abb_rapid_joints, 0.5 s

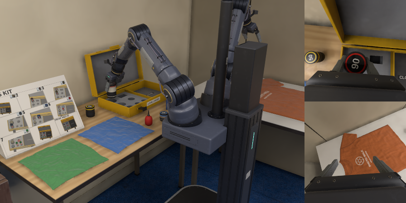R joints 67 -4 -1 87 -36 55 54, 126 -699 375, -20 -54 -82, -94 34 0, 110. L joints -22 60 -10 71 -31 35 38, 663 52 118, 42 1 -91, 2 -100 0, 57. Torso joints 504. Base. Camera -681 1276 778, 59 -71 -38, -77 -64 0
T_ROB_R: MoveAbsJ [66.6,-4.4,-1.2,87.0,-35.9,54.9,54.0], vmax, fine, tool0;
T_ROB_R: g_MoveTo 110.0;
T_ROB_L: MoveAbsJ [-22.1,59.5,-10.0,70.8,-31.0,35.3,38.5], vmax, fine, tool0;
T_ROB_L: g_MoveTo 57.3;
Set_torso [503.9];
Set_base [0.0,0.0,0.0];

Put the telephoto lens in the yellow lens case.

T_ROB_L: MoveAbsJ [-21.9,61.6,-10.9,71.3,-31.4,32.6,39.5], vmax, fine, tool0;
T_ROB_L: g_MoveTo 53.3;
